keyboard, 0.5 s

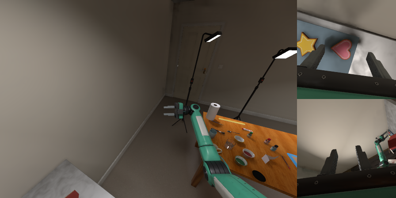R 124 449 567, -100 1 -4, 2 90 -43, 40. L -899 827 -63, -24 97 9, 35 0 94, 92. Base. Camera 1752, 0 52 85, 100 0 0

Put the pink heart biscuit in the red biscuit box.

L> f26 s10 x15
